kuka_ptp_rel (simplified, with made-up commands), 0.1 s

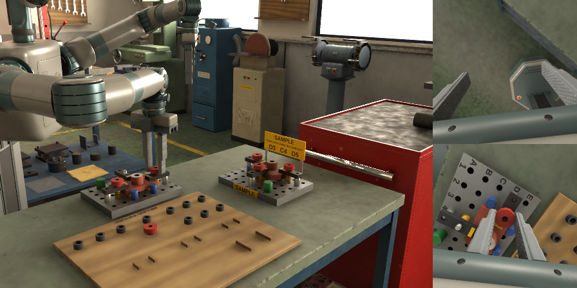R joints 95 46 -94 126 -87 88 -167, 487 -201 81, -1 0 -100, 91 -41 -1, 33. L joints 118 46 -97 105 -68 98 -121, 556 260 273, 0 0 -100, 0 -100 0, 128. Torso joints 670. Base. Camera 684 -1390 540, -2 95 -31, 100 2 1

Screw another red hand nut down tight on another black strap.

R: PTP_REL {A1 0.48, A2 0.03, A3 -0.66, A4 0.22, A5 -0.16, A6 -0.50, A7 11.60}
R: GRIP(22.9)
